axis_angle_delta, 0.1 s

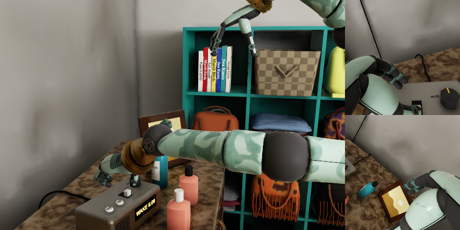R 450 -73 1120, 0 0 -100, 100 0 0, 81, tips 13 -10 103, 18 89 104, 3 90 105. L 628 170 849, 21 -54 -82, -95 -31 -4, 40, tips 13 -14 105, 18 -66 106, 4 -66 105. Camera 252 734 1155, 40 -89 -23, -91 -41 0

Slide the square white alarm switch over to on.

right position: 0.0 -0.1 0.0; rotation: 0.55 -0.83 -0.10 0.1
left position: 0.0 -0.1 0.0; rotation: 0.75 -0.54 0.38 0.1; gripper: 4.0; thumb: 0.0 0.0 0.0; index: 0.0 0.0 0.0; middle: 0.0 0.0 0.0
